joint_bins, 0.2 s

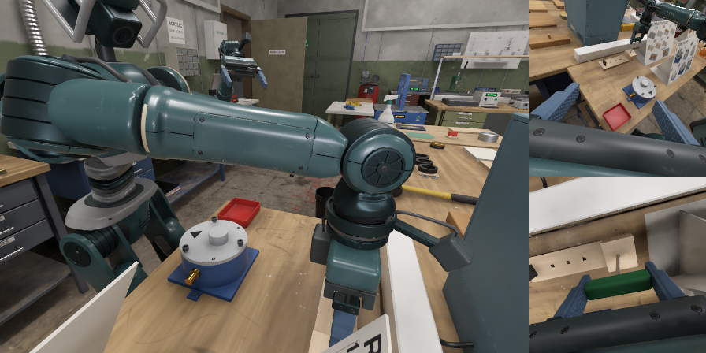R joints 103 39 -119 50 -69 81 19, 599 -392 158, 1 -1 -100, -20 -98 1, 79. L joints 41 67 5 134 -69 77 8, 348 193 394, 45 -74 -50, -83 -56 8, 110. Torso joints 439. Base. Camera 534 -627 443, -14 90 -40, 99 16 0

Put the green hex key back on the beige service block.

123 128 128 128 127 123 128 162 128 128 127 128 128 128 128 255 128 128 128 128
